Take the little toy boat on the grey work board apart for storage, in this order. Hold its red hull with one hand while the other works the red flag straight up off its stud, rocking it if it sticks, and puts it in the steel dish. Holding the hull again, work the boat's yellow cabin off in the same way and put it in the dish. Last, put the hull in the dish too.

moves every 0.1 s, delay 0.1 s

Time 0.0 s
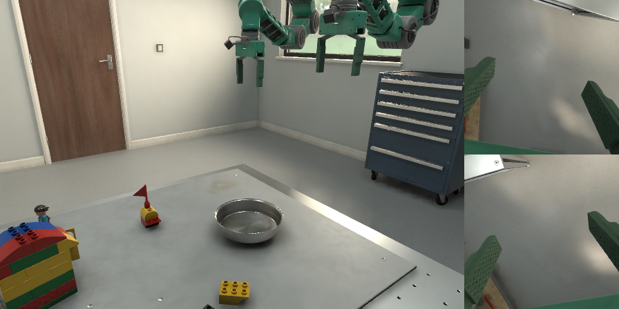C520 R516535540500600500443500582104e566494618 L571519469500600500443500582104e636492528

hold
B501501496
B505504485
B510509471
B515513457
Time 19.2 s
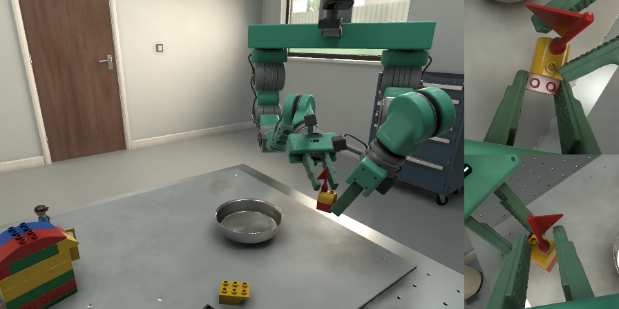C520 R551572397510550414401500489027e540585535 L555584398462588527558500581031e617547465

hold
R500500500500500501473
hold
R500500500500500500500
hold
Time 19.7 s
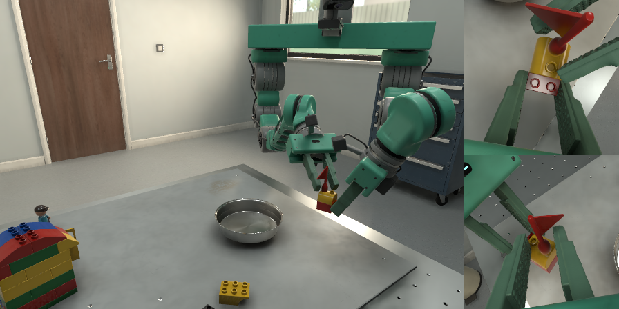C520 R551572397509550414401499489027e540585535 L555584398462588527558500581031e617547465

hold
hold
hold
hold
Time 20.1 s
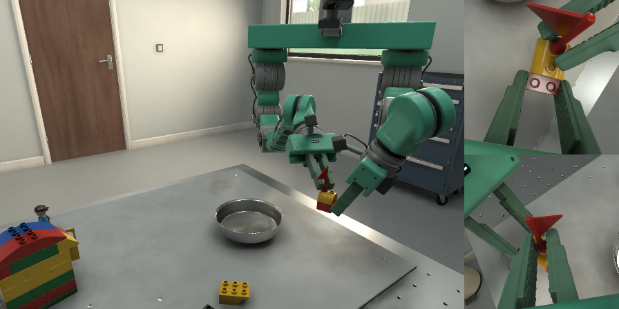C520 R550572397510550414401500489012e540585535 L555584398462588527558500581031e617547465

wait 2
R501499500
R501498500
R500496500
R500494500
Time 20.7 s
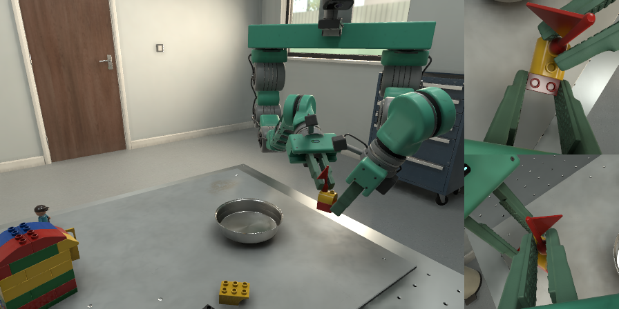C520 R551572397509550414401500489012e540585535 L555584398462588527558500581031e617547465

R500492500
R501492501
R500495501
R500497500
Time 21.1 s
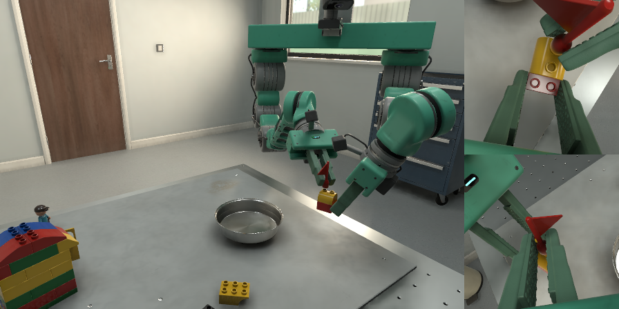C520 R551570397510550414401500489012e540584534 L555584398462588527558500581031e617547465

hold
hold
hold
R496499501502500500500
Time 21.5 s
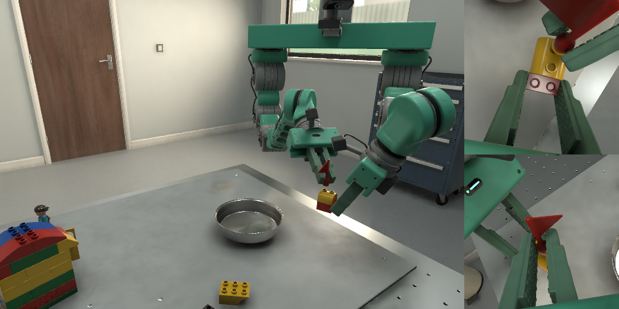C520 R551569397510550414401500489012e540584534 L555584398462588527558500581031e617547465

R490499501504500500500
R481501502508500501500
R474506503512501501500
R469510505516501502500
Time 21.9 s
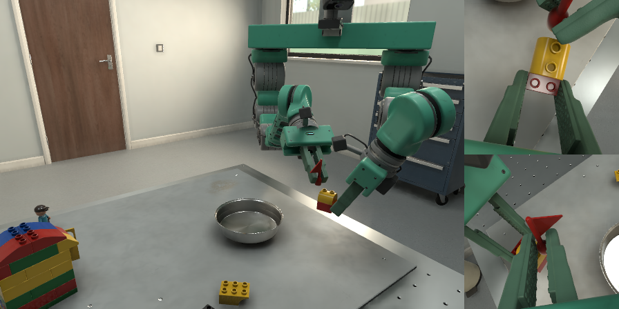C520 R544570398509558419401500489012e538580531 L555584398462588527558500581031e617547465

R465515506519501502500
R464516507521501502500
R464517507521501502500
R464517508521501502500
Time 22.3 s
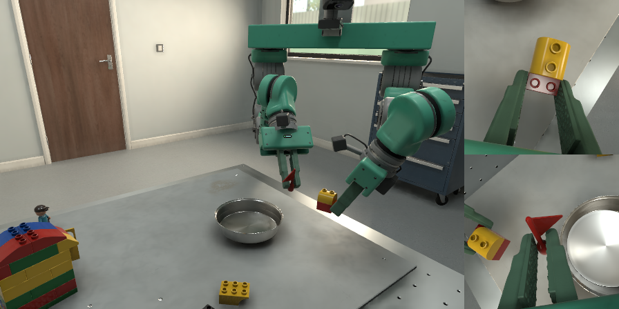C520 R531575400507576436400501490012e534574525 L555584398462588527558500581031e617547465

R463517508521502502500
R464516508521502502500
R464516509521501502500
R465514508519501502500
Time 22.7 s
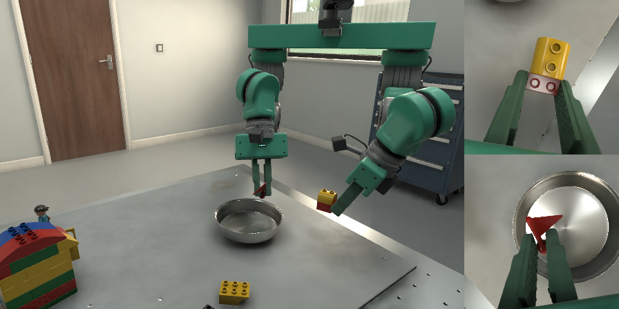C520 R516583404504592461400501492012e528562516 L555584398462588527558500581031e617547465

R466513508518501502500
R474511507515501502500
R483506505510500502500
R492503503505500501500
